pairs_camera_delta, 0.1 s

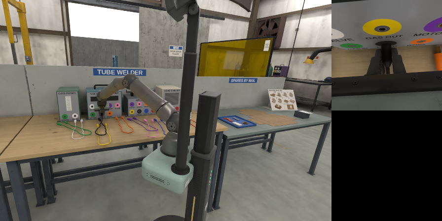R -536 32 1489, -28 62 73, 91 -7 41, 18. Base. Camera 530, 5 -96 -28

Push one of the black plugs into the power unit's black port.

position x=-2 y=-4 z=+11 rotation rx=+1.3 ry=-0.1 rz=+0.7 grip=-18 | base forward=+0 left=+0 turn_left=+0.0
